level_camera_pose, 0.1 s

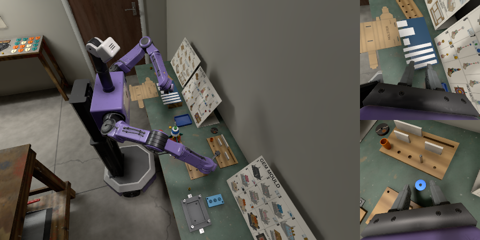R 254 1125 553, 35 81 47, 81 0 -59, 50. L -50 959 1060, 7 82 56, 99 0 -13, 30. Base. Camera 1171, 3 78 63, 100 -4 0
R563781388535581547581500441050 L488740515507582556599500487030 B500500500

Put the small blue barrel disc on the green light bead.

L487741531488582555598500521030
